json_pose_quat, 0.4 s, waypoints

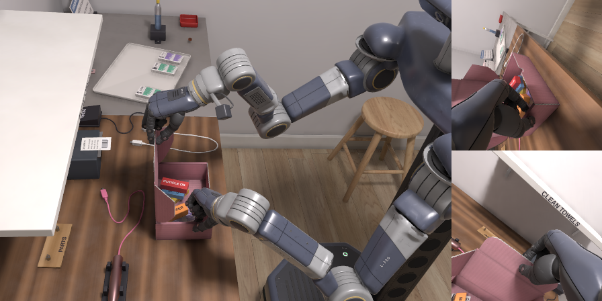R 643 6 237, 26 1 -97, 97 5 26, 0, tips 16 42 124, 18 54 126, 6 44 73, -10 40 64, -21 39 58. L 549 105 57, 47 -1 -88, 2 100 0, 0, tips 15 -38 124, 16 -54 125, 6 -43 72, -10 -40 63, -21 -39 57. Base. Camera 622 748 904, -13 -72 -68, -99 9 10
{"right": {"position": [0.643, 0.006, 0.237], "rotation": [0.088, 0.683, 0.719, 0.094], "gripper": 0.000, "thumb": [0.016, 0.042, 0.124], "index": [0.018, 0.054, 0.126], "middle": [0.006, 0.044, 0.073], "ring": [-0.010, 0.040, 0.064], "little": [-0.021, 0.039, 0.058]}, "left": {"position": [0.549, 0.105, 0.057], "rotation": [0.243, 0.008, 0.970, -0.003], "gripper": 0.000, "thumb": [0.015, -0.038, 0.124], "index": [0.016, -0.054, 0.125], "middle": [0.006, -0.043, 0.072], "ring": [-0.010, -0.040, 0.063], "little": [-0.021, -0.039, 0.057]}, "base": [0.000, 0.000, 0.000]}

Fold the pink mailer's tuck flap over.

{"right": {"position": [0.639, 0.006, 0.236], "rotation": [0.127, 0.677, 0.712, 0.133], "thumb": [0.018, 0.063, 0.115], "index": [0.020, 0.034, 0.117], "middle": [0.006, 0.044, 0.069], "ring": [-0.010, 0.040, 0.060], "little": [-0.020, 0.039, 0.055]}, "left": {"position": [0.548, 0.104, 0.054], "thumb": [0.018, -0.058, 0.116], "index": [0.020, -0.033, 0.116], "middle": [0.006, -0.043, 0.066], "ring": [-0.010, -0.040, 0.059], "little": [-0.021, -0.039, 0.054]}}
